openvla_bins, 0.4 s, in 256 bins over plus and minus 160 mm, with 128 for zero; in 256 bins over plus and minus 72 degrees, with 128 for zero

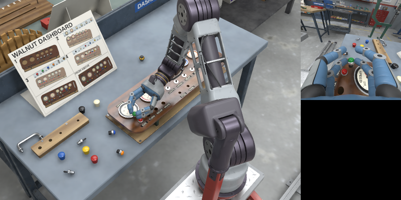R -58 43 1377, -60 76 -24, -79 -54 29, 20, tips 19 -18 147, 18 18 147, -18 16 149, -18 -16 149. Base. Camera 1184, 0 -67 -74

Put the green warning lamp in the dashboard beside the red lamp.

155 118 144 105 153 176 41 128 128 128 128 128 128 128 128 128 128 128 128 128 128 128
